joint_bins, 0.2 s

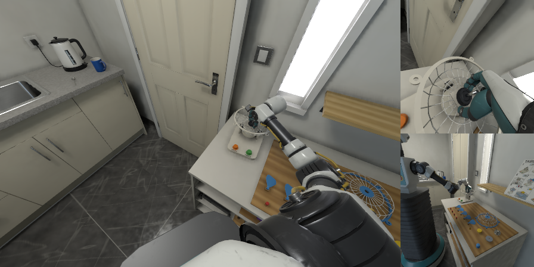R joints 10 52 86 35 -64 25, 472 -577 136, -1 -1 -100, 90 -44 -1, 46, tips 15 16 124, 24 77 125, 7 77 125, -10 40 66, -21 39 59. Torso joints 385. Base. Head -26 47. Camera 70 -42 705, 60 -30 -74, -44 -90 0

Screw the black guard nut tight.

136 137 112 184 133 45 123 128 128 128 128 128 128 128 128 128 128 128 128 128 128 128 128 128 128 128 128 128
